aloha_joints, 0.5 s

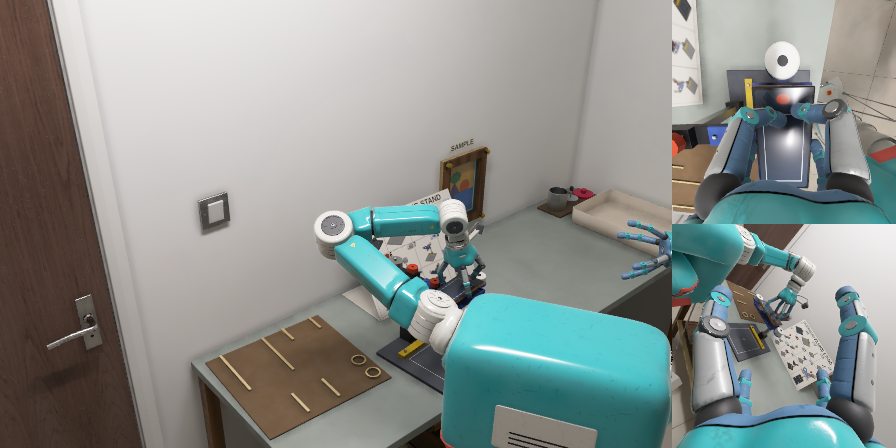R joints 54 33 -2 105 125 -80 58, 391 -107 405, -28 96 -7, 96 28 1, 126, tips 0 -73 123, 72 0 123, 0 72 123, -72 0 123. L joints 90 93 -58 138 -74 81 2, 351 270 266, 29 -13 -95, 34 -91 23, 62, tips 0 19 120, 6 0 116, 0 -56 123, -55 0 123. Torso joints 365. Base. Camera -1184 -44 1253, 81 36 -47, 39 -92 -3
[1.575, 1.618, -1.012, 2.414, -1.296, 1.406, 0.027, 0.49, 0.000, 0.019, 0.120, 0.006, 0.000, 0.116, 0.000, -0.056, 0.123, -0.055, 0.000, 0.123, 0.936, 0.576, -0.032, 1.828, 2.177, -1.398, 1.010, 1.00, 0.000, -0.073, 0.123, 0.072, 0.000, 0.123, 0.000, 0.072, 0.123, -0.072, 0.000, 0.123, 0.365, 0.000, 0.000, 0.000]

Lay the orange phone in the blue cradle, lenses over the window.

[1.531, 1.653, -1.017, 2.435, -1.305, 1.347, 0.009, 0.37, 0.000, 0.019, 0.119, 0.006, 0.000, 0.116, 0.000, -0.038, 0.123, -0.038, 0.000, 0.123, 0.935, 0.577, -0.031, 1.829, 2.177, -1.398, 1.010, 1.00, 0.000, -0.073, 0.123, 0.072, 0.000, 0.123, 0.000, 0.072, 0.123, -0.072, 0.000, 0.123, 0.365, 0.000, 0.000, 0.000]
